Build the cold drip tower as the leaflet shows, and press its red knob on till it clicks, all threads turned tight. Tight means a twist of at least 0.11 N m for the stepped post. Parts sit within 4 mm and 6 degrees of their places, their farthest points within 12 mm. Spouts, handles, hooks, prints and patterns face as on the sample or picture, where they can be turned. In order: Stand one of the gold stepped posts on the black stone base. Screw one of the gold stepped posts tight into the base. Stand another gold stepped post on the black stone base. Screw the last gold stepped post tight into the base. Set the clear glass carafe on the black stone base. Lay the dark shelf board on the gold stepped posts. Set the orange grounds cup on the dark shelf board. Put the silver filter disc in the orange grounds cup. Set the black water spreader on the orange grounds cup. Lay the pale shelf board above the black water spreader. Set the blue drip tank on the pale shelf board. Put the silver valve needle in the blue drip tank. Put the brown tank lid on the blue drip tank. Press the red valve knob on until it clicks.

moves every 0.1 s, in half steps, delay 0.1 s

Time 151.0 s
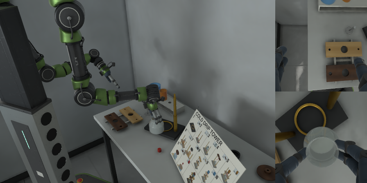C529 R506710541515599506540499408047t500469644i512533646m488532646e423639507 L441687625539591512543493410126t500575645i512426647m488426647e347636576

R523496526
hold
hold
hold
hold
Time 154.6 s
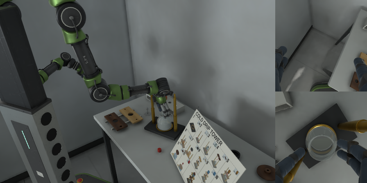C529 R519709556514599503540498408063t500459645i512539646m488539646e438639511 L395681643533581548584498445126t500575645i512426647m488426647e323639549

R518434582500496500500t500488500i500513500m500513500 L466496512
R512442596502490499500t500481500i500519500m500520500
R489462604503476496500m500516500 L494498501500498500500
R458480606505460493500
R426500598509446491500i500504500
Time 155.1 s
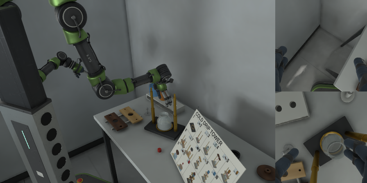C529 R522696572514599504544498410095t500443646i512555647m488556647e444637516 L388680646527582551589500454126t500575645i512426647m488426647e322639547

R403514585509440491500
R388528566510438492500
R381536550511438494500
R377542529509436495500
R374546512508436498500
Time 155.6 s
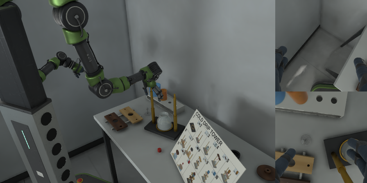C529 R504699589516597516576498435102t500440646i512559647m488559646e439638518 L387680646527582551589500454126t500575645i512426647m488426647e322639547

R374548499506434499500
R375550489504434500500
R376550482503434501500
R377552476501432502500
R378552474499432503500
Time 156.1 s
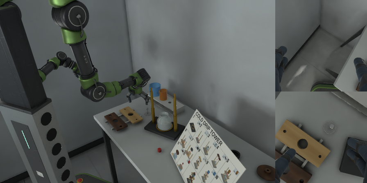C529 R479709591508596525597498475102t500440646i512559647m488559646e430639512 L387680646527582551589500454126t500575645i512426647m488426647e322639547

R378554469496430502500
R381554467495430503500
R384554463494430501500
R395552467494436501500
R408546471495442498500
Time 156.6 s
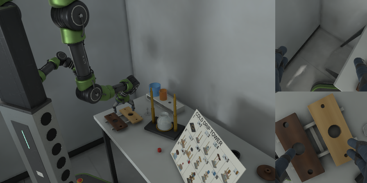C529 R454720585495597524597499524102t500440646i512559647m488559646e426639509 L387680646527582551589500454126t500575645i512426647m488426647e322639547

R429538475496456500500
R449526482496468500500
R471516489
hold
R496502497500498500500
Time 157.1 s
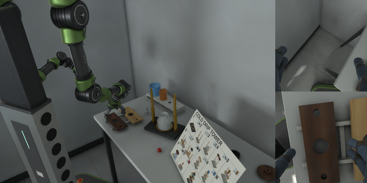C529 R440728581489598518586500551102t500440646i512559647m488559646e426639508 L387680646527582551589500454126t500575645i512426647m488426647e322639547

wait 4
L498498496
hold
hold
R499498498
hold
hold
R500510500
R503522501t500504500i500496500m500496500
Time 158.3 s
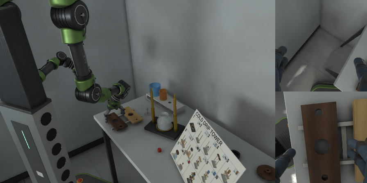C529 R439728580489598518585500553102t500440646i512559647m488559646e426639508 L387680646527582551589500454126t500575645i512426647m488426647e322639547

R503532501t500505501i500495501m500495501
R503534501t500503500i500497500m500497500
R502532499t500506501i500495501m500494501
R502526499t500515500i500489500m500488500
R500516500t500504500i500497500m500497500
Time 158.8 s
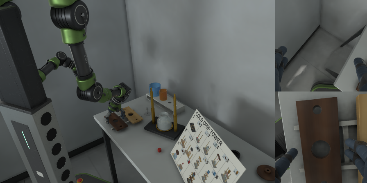C529 R440734581489598518585500553093t500444646i512555647m488554647e427639511 L387680646527582551589500454126t500575645i512426647m488426647e322639547

R500508500t500496499i500503499m500504499
Rt500490499
Rt500502500i500496500m500496500
Rt500504500i500495500m500495500
Rt500504500
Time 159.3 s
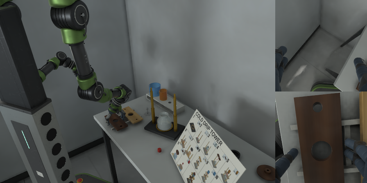C529 R440736581489598518585500553092t500445646i512554646m488554646e428639513 L387680646527582551589500454126t500575645i512426647m488426647e322639546

Rt500504500i500495500m500495500
Rt500504500i500495500m500495500
Ri500495500m500495500
Rt500499500i500499500m500499500
Rt500508500i500494500m500494500
Rt500517498i500487499m500487499
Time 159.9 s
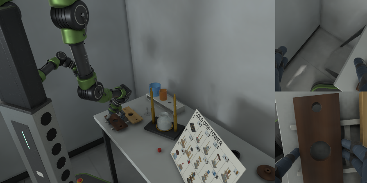C529 R440736581489598518585500553076t500453646i512545647m488545647e428639513 L387680646527582551589500454126t500575645i512426647m488426647e322639546

Rt500525497i500482499m500482499
Rt500523497
Rt500524497i500480498m500480498
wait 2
R499486498
R499470498
R504444498500504500500
R510422497500512500500
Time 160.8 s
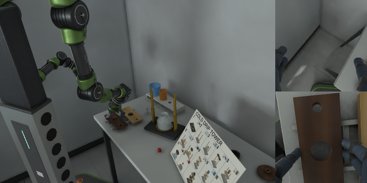C529 R440735581489598518585500553074t500454645i512545647m488545647e427639512 L387680646527582551589500454126t500575645i512426647m488426647e322639546

R522408495500524500500
R531404494500536500500
R538406495500544500500
R542406497500548500500
R541408500500548500500
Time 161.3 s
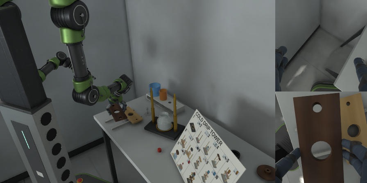C529 R444718580492598520593500537074t500454645i512545647m488545647e423639504 L387680646527582551589500454126t500575645i512426647m488426647e322639546

R542408502500550500500
R539412501500550500500
R542412502500550500500
R541414500500548500500
R543416499500548500500
